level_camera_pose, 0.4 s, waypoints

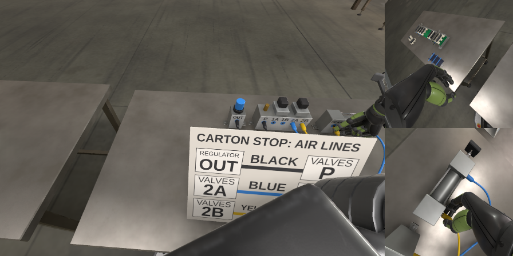R 570 522 398, -57 81 11, 82 58 0, 9, tips 13 34 124, 23 59 125, 6 58 125, -10 43 56, -22 42 51. L -411 233 119, 27 96 -4, 86 -26 -44, 20, tips 15 -30 125, 24 -64 125, 6 -64 125, -10 -40 66, -21 -39 60. Base. Head -23 52. Camera 577, 0 79 62, 100 0 0
R643630350443581511582558500009t500500500i500500500m500500500r500500500l500500500 L397558280527596496586474456020t500500500i500500500m500500500r500500500l500500500 B500500500 E500500

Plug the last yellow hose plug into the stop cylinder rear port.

R642630352443581511582558500000t502520493i498491496m500490495r500499501l501500500 L397558280527596496586474456019i500499500m500499500l501500500
